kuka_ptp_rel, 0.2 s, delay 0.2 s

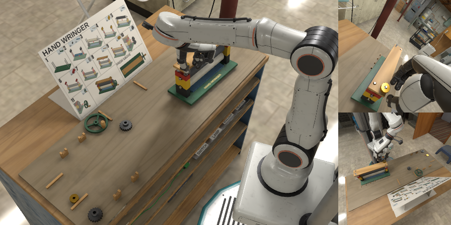R joints 11 1 108 -67 100 80, 459 -213 197, -2 1 -100, -40 -92 0, 26, tips 21 46 175, 30 98 178, 9 90 176, -14 57 89, -30 56 81. Torso joints 410. Camera 212 754 1172, 20 -59 -78, -94 -33 1

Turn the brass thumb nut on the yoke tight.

PTP_REL {A1 3.31, A2 -6.23, A3 5.95, A4 6.88, A5 -15.98, A6 -12.88}
GRIP(30.0)
SET_thumb({thumb_x 0.0, thumb_y 1.1, thumb_z 0.5})
SET_ring({ring_x -0.5, ring_y 0.4, ring_z 1.0})
SET_little({little_x -0.6, little_y 0.2, little_z 1.0})
